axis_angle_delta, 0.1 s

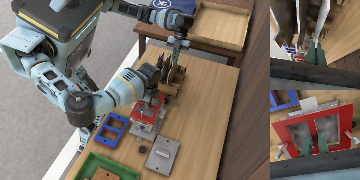R 505 -118 141, -1 -1 -100, 2 100 -1, 15. L 535 184 165, 0 -53 -85, 100 -2 1, 3. Base. Camera 714 -720 1005, -27 59 -77, 92 39 -2

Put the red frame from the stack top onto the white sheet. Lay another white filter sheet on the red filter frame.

right position: 0.0 0.0 -1.6; rotation: 0.09 -0.99 0.06 0.1; gripper: 0.0
left position: 0.0 0.0 0.0; rotation: -0.77 -0.58 0.26 0.1; gripper: 0.0
base: 0.0 0.0 0.0
